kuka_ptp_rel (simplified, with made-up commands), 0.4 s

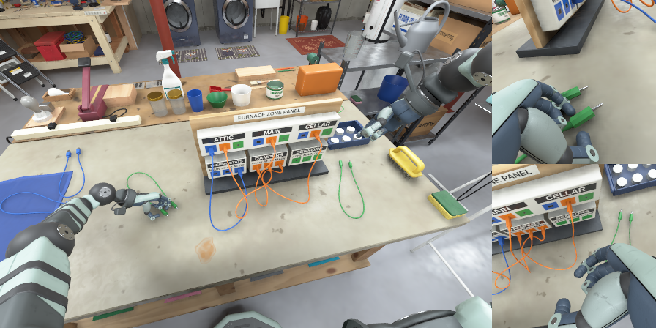R joints 167 43 4 92 35 -60 13, 460 -333 351, -19 80 -57, 59 -37 -72, 20, tips 14 17 91, 14 62 92, 5 37 62, -8 34 55. L joints 75 28 16 31 -62 -50 -17, 526 231 -2, -41 -37 -83, -68 74 0, 14, tips 14 -20 90, 14 -58 91, 5 -37 62, -8 -34 56. Torso joints 826. Base. Head -8 49. Camera 131 -12 677, 65 -10 -75, -15 -99 0

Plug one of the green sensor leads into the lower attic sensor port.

R: GRIP(19.8)
L: PTP_REL {A1 0.06, A2 -0.02, A3 -0.12, A4 0.06, A5 -0.06, A6 0.09, A7 0.05}
L: GRIP(8.0)
L: SET_thumb({thumb_x 0.6, thumb_y -5.2, thumb_z 0.2})
L: SET_index({index_x 0.2, index_y 4.3, index_z -1.0})
